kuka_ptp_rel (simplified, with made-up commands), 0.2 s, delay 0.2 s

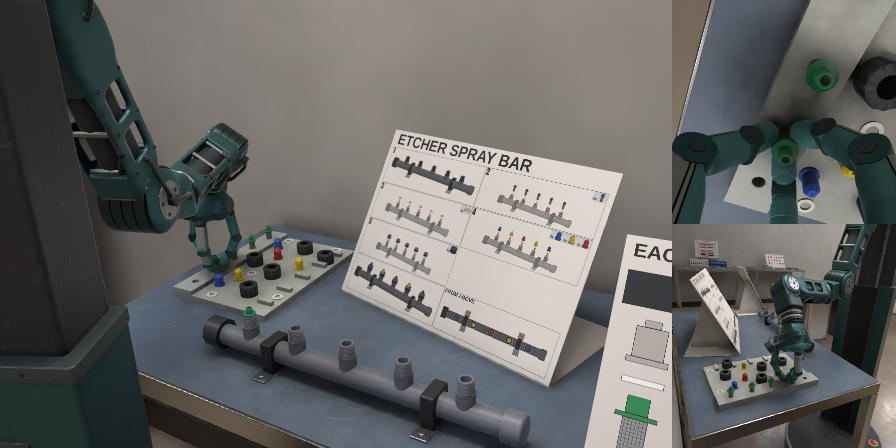R joints 9 15 82 37 -82 112, 499 3 37, 0 0 -100, -51 -86 0, 11, tips 0 -14 152, 12 7 153, -12 7 153. Torso joints 755. Base. Camera -610 -416 556, 92 15 -37, 14 -99 -6

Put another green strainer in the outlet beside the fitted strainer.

GRIP(0.0)
SET_thumb({thumb_x 0.0, thumb_y 2.2, thumb_z -3.1})
SET_index({index_x -4.8, index_y -2.4, index_z -4.9})
SET_middle({middle_x 4.7, middle_y -2.4, middle_z -5.3})
